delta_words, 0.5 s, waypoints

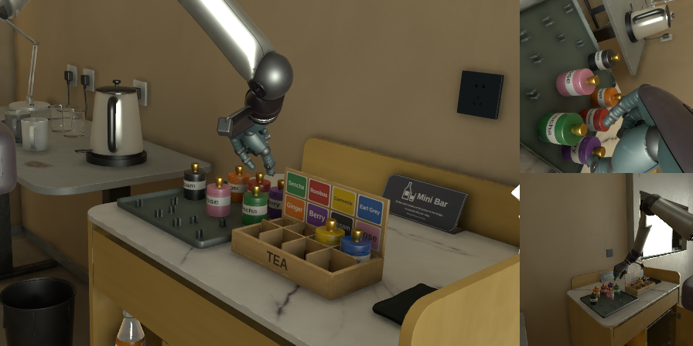R 15 292 1159, 38 87 32, -66 2 75, 24, tips 15 20 125, 15 74 126, 7 44 74, -10 40 66, -21 39 59. Base. Camera 417, 1 25 97, 100 -5 0

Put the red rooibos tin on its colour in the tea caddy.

R left 2 down 10 away 108 tipaway 1 close 1t500500500i500500500m500500500l500500500
